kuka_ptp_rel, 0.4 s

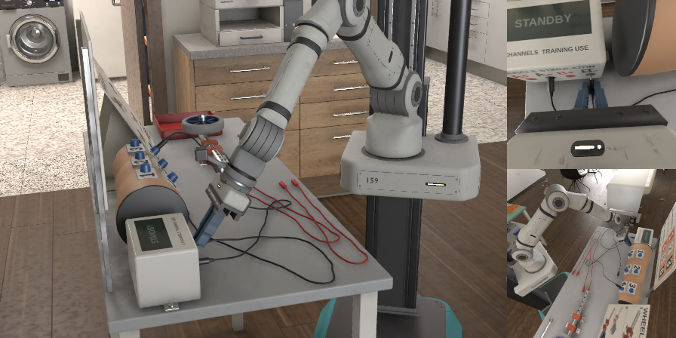R joints 21 45 88 -49 28 80, 691 -322 52, 28 -49 -83, -87 -49 0, 11. Torso joints 434. Base. Camera 1863 98 624, -91 -24 -33, -25 97 -3

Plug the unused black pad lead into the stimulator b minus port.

PTP_REL {A1 1.14, A2 1.92, A3 -3.61, A4 2.74, A5 0.54, A6 -3.93}
GRIP(0.0)
